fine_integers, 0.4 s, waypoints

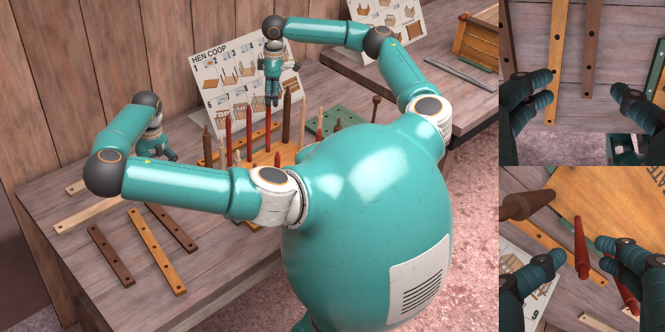R 521 -118 229, -4 4 -100, -79 61 6, 29, tips 0 -24 145, 12 20 146, -12 25 146. L 418 329 200, 0 1 -100, 9 -100 -1, 56, tips 0 37 146, 12 -36 147, -12 -36 147. Base. Camera -633 702 1179, 64 -41 -65, -54 -84 -1
52110,-11834,22917,13693,-28000,-807,2885,0,-2356,14523,1151,2012,14621,-1151,2465,14642,41803,32929,19986,-31254,-1393,38,5554,0,3692,14562,1152,-3571,14682,-1152,-3572,14681,0,0,0

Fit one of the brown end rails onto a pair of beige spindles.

46257,-18978,29411,13722,-28065,-563,4141,0,-2950,14535,1152,2898,14653,-1152,2916,14637,41910,31600,8161,-31200,-1388,-82,5538,0,3658,14587,1151,-3569,14695,-1151,-3570,14695,-17,18,-1
